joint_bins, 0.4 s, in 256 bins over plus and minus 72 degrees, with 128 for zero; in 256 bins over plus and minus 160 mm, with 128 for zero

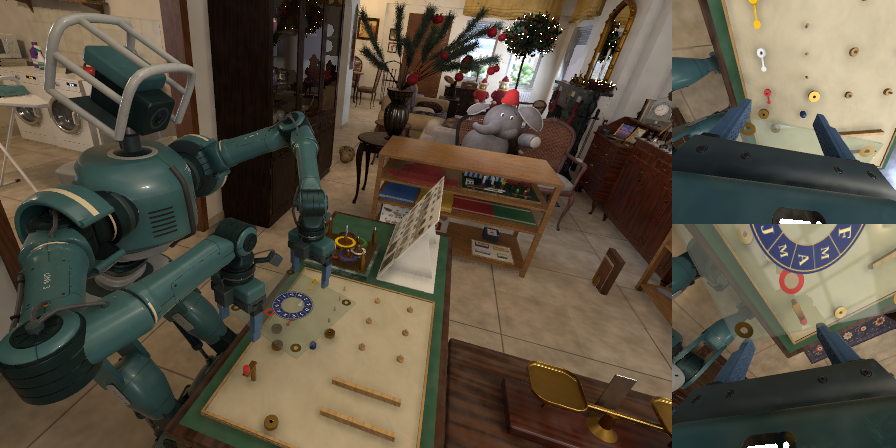R joints 92 49 -85 124 -86 96 9, 362 -173 168, 0 -2 -100, 91 -40 1, 87. L joints 116 14 -117 92 -66 72 135, 456 36 168, 2 4 -100, 92 -40 0, 87. Torso joints 368. Base. Camera 629 -673 714, -14 87 -47, 97 21 9

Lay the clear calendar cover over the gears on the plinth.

128 128 128 128 128 128 128 200 128 128 128 128 128 128 128 199 128 133 178 133
